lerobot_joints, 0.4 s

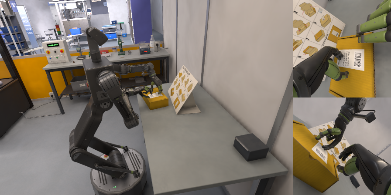R joints 17 4 -78 112 -70 -100 52, 377 10 901, 67 -36 -64, 71 7 70, 22, tips 15 28 124, 24 65 126, 7 65 125, -10 40 66, -21 39 60. L joints 57 34 -61 100 65 -77 -3, 469 89 878, -9 18 -98, -49 85 20, 54, tips 15 -14 124, 21 -86 125, 6 -82 126, -10 -40 66, -21 -39 60. Torso joints 415. Base. Camera -82 -1120 1530, 31 82 -47, 92 -39 -8
{"right_j1.pos": 16.7, "right_j2.pos": 3.8, "right_j3.pos": -78.4, "right_j4.pos": 112.3, "right_j5.pos": -70.1, "right_j6.pos": -100.3, "right_j7.pos": 51.8, "right_grip.pos": 23, "right_thumb_x.pos": 14.9, "right_thumb_y.pos": 27.9, "right_thumb_z.pos": 124.2, "right_index_x.pos": 23.7, "right_index_y.pos": 65.2, "right_index_z.pos": 125.5, "right_middle_x.pos": 6.5, "right_middle_y.pos": 65.2, "right_middle_z.pos": 125.0, "right_ring_x.pos": -10.0, "right_ring_y.pos": 40.4, "right_ring_z.pos": 66.2, "right_little_x.pos": -21.1, "right_little_y.pos": 38.7, "right_little_z.pos": 59.8, "left_j1.pos": 57.3, "left_j2.pos": 33.6, "left_j3.pos": -61.2, "left_j4.pos": 100.4, "left_j5.pos": 65.4, "left_j6.pos": -77.3, "left_j7.pos": -3.1, "left_grip.pos": 57, "left_thumb_x.pos": 15.1, "left_thumb_y.pos": -14.2, "left_thumb_z.pos": 124.4, "left_index_x.pos": 21.3, "left_index_y.pos": -85.7, "left_index_z.pos": 124.9, "left_middle_x.pos": 5.8, "left_middle_y.pos": -81.6, "left_middle_z.pos": 126.2, "left_ring_x.pos": -9.9, "left_ring_y.pos": -40.2, "left_ring_z.pos": 66.0, "left_little_x.pos": -21.3, "left_little_y.pos": -39.0, "left_little_z.pos": 59.6, "t1.pos": 415.5, "forward.pos": 0.0, "left.pos": 0.0, "turn_left.pos": 0.0}

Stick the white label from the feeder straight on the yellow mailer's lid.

{"right_j1.pos": 16.5, "right_j2.pos": 16.9, "right_j3.pos": -69.3, "right_j4.pos": 125.1, "right_j5.pos": -61.6, "right_j6.pos": -95.5, "right_j7.pos": 49.0, "right_grip.pos": 23, "right_thumb_x.pos": 15.0, "right_thumb_y.pos": 28.1, "right_thumb_z.pos": 124.3, "right_index_x.pos": 23.6, "right_index_y.pos": 64.6, "right_index_z.pos": 125.2, "right_middle_x.pos": 6.5, "right_middle_y.pos": 65.2, "right_middle_z.pos": 124.9, "right_ring_x.pos": -10.1, "right_ring_y.pos": 40.8, "right_ring_z.pos": 65.8, "right_little_x.pos": -20.7, "right_little_y.pos": 38.7, "right_little_z.pos": 59.8, "left_j1.pos": 54.2, "left_j2.pos": 37.0, "left_j3.pos": -62.6, "left_j4.pos": 109.0, "left_j5.pos": 63.6, "left_j6.pos": -78.7, "left_j7.pos": 2.0, "left_grip.pos": 59, "left_thumb_x.pos": 15.2, "left_thumb_y.pos": -14.2, "left_thumb_z.pos": 124.4, "left_index_x.pos": 24.2, "left_index_y.pos": -89.5, "left_index_z.pos": 125.6, "left_middle_x.pos": 6.5, "left_middle_y.pos": -80.5, "left_middle_z.pos": 125.1, "left_ring_x.pos": -9.8, "left_ring_y.pos": -40.3, "left_ring_z.pos": 66.6, "left_little_x.pos": -20.5, "left_little_y.pos": -39.1, "left_little_z.pos": 59.6, "t1.pos": 415.2, "forward.pos": -0.1, "left.pos": 0.2, "turn_left.pos": 0.0}
